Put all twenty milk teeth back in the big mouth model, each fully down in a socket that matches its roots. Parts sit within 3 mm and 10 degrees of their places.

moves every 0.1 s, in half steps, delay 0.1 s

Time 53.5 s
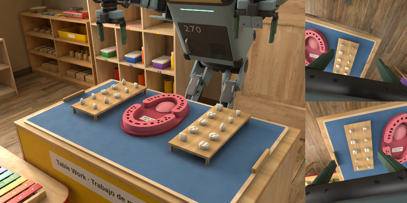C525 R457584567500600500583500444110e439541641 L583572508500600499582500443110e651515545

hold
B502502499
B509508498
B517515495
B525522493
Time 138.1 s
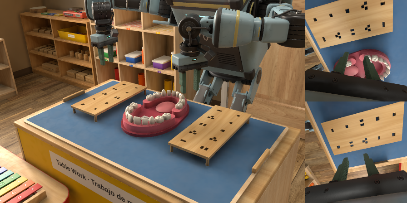C525 R448606567500600499439499420039e435547643 L534608488499600498414498449040e611557479

L609496460502458498500
L603496462500460498500
L593494467500464500500
L569492476500474500500
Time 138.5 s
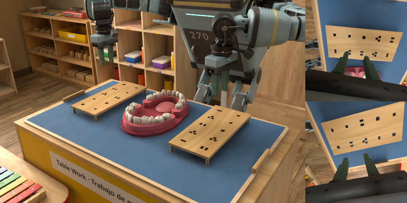C525 R448606567500600500439499420039e435547643 L556607480499600499433499426040e634558481

L541492485502484498500
L518494491500492498500
hold
L500500500500500500500
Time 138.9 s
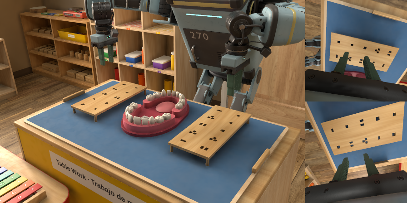C525 R448606567500600500439499421039e435547643 L562606478500600499439499421040e639558482

hold
hold
hold
hold
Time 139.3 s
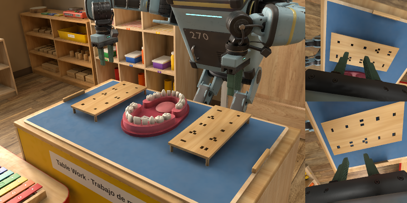C525 R448606567500600500439499420039e435547643 L562606478500600499439499421040e639558482

hold
hold
hold
hold
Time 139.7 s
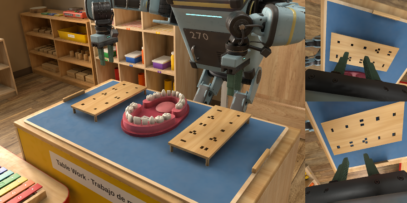C525 R448606567500600500439499420039e435547643 L562606478500600499439499421040e639558482

done
